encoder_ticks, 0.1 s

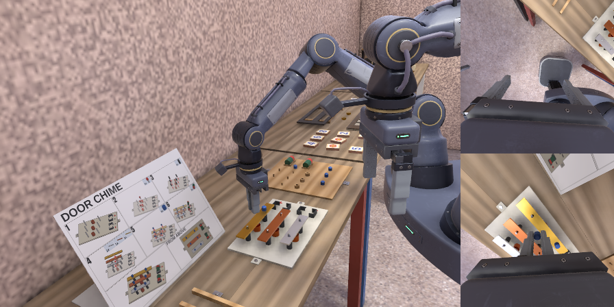R joints -6 55 9 78 -33 56 7, 554 -101 97, 0 0 -100, 43 -91 0, 14. L joints -11 -4 -10 102 -21 83 3, 350 303 359, 0 0 -100, 0 -100 0, 110. Torso joints 583. Base. Camera 561 829 651, 5 -92 -38, -100 -1 -9
1979,2677,2147,2941,1673,2683,2130,14,1927,2006,1934,3203,1810,2990,2087,110,583,0,0,2048

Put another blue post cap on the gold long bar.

1965,2734,2145,2868,1674,2694,2129,0,1927,2005,1934,3204,1810,2991,2087,110,583,0,0,2048
